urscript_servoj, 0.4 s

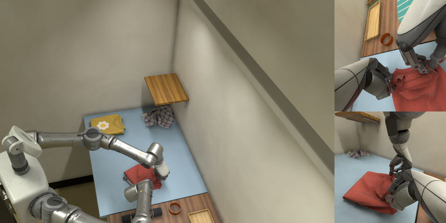R joints 73 81 -82 118 -123 34 -92, 579 -211 870, 7 48 -87, 100 -9 3, 0, tips 19 49 131, 23 64 136, 6 60 134, -12 56 131. L joints 95 -5 -77 40 86 -72 -15, 699 -200 867, 6 45 -89, -25 87 42, 0, tips 18 -48 131, 25 -64 135, 7 -64 135, -11 -58 132. Torso joints 621. Base. Camera -38 -1057 2435, 49 55 -68, 79 -61 7
servoj([1.2823, 1.4114, -1.4396, 2.0514, -2.1528, 0.5883, -1.6012]) # right
rq_move(255) # right
set_thumb([0.019, 0.049, 0.131]) # right
set_index([0.023, 0.064, 0.136]) # right
set_middle([0.006, 0.060, 0.134]) # right
set_ring([-0.012, 0.056, 0.131]) # right
servoj([1.6588, -0.0829, -1.3364, 0.7041, 1.4946, -1.2540, -0.2664]) # left
rq_move(255) # left
set_thumb([0.018, -0.048, 0.131]) # left
set_index([0.025, -0.064, 0.135]) # left
set_middle([0.007, -0.064, 0.135]) # left
set_ring([-0.011, -0.058, 0.132]) # left
set_torso([0.621])
set_base([0.000, 0.000, 0.0000])

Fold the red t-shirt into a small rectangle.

servoj([1.2267, 1.4025, -1.4368, 2.0396, -2.2144, 0.5477, -1.5687]) # right
set_thumb([0.021, 0.072, 0.119]) # right
set_index([0.021, 0.043, 0.127]) # right
set_middle([0.006, 0.052, 0.131]) # right
servoj([1.6636, -0.1304, -1.4086, 0.6255, 1.5498, -1.2088, -0.2954]) # left
set_thumb([0.020, -0.072, 0.119]) # left
set_index([0.022, -0.045, 0.127]) # left
set_middle([0.006, -0.053, 0.130]) # left
set_ring([-0.011, -0.059, 0.132]) # left
set_torso([0.615])
set_base([0.000, 0.000, 0.0005])
